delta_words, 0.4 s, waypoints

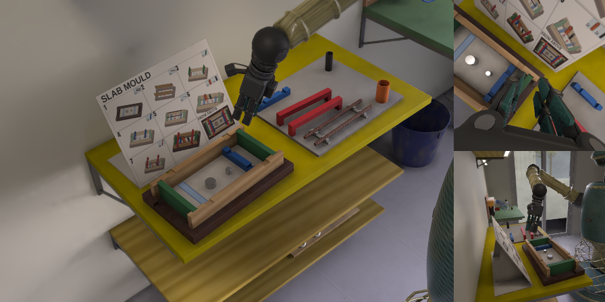R -19 998 1224, -29 95 14, 43 0 90, 29. Base. Camera 1141, -5 68 73, 100 7 0

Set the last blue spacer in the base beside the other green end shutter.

R right 29 down 20 away 77 tipaway 1 ccw 25 tipleft 5 open 1 B500500500
